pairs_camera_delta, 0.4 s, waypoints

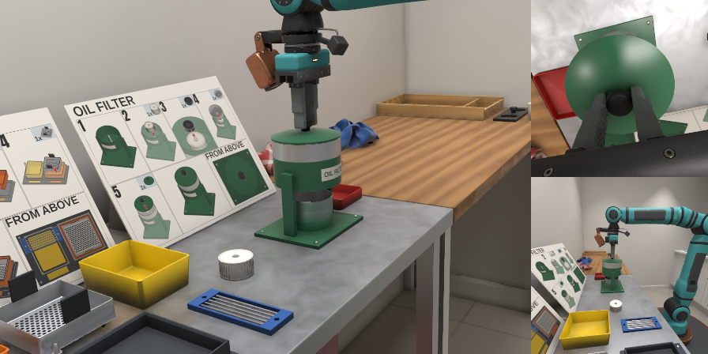R 73 -103 1057, 6 96 27, -58 26 -77, 27. Camera 401, -6 -96 -27

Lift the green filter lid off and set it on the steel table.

position x=-5 y=-14 z=-54 grip=-26
